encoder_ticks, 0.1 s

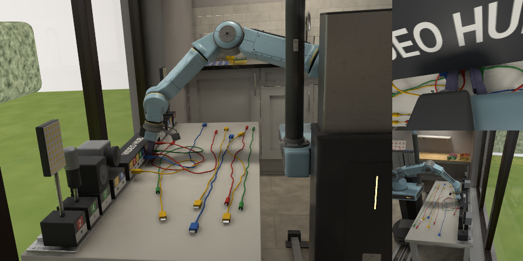R joints -74 66 23 72 -45 41 8, 106 674 38, 0 22 -98, 100 -1 0, 18. Torso joints 519. Base. Camera -1181 292 469, 95 16 -26, 14 -99 -6
1208,2805,2312,2866,1535,2515,2140,18,519,0,0,2048

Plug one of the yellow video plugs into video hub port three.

1211,2786,2314,2884,1537,2518,2139,18,519,0,0,2048
